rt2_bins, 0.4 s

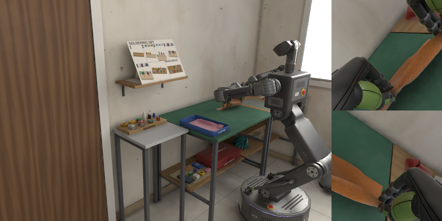R 513 -170 70, 3 -1 -100, 99 -14 3, 0, tips 15 37 125, 22 51 126, 4 51 127, -13 47 122, -28 49 110. L 523 -6 63, 18 -5 -98, -91 36 -18, 0, tips 15 -37 126, 20 -52 126, 4 -52 127, -13 -47 122, -28 -49 109. Base. Camera -854 1781 711, 74 -59 -31, -62 -78 0

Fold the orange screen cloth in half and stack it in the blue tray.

0 134 128 161 128 132 130 255 128 128 128 128 128 128 128 128 128 128 128 128 128 128 128 126 128 158 134 144 129 255 128 128 128 128 128 128 128 128 128 128 128 128 128 128 128 128 128 128
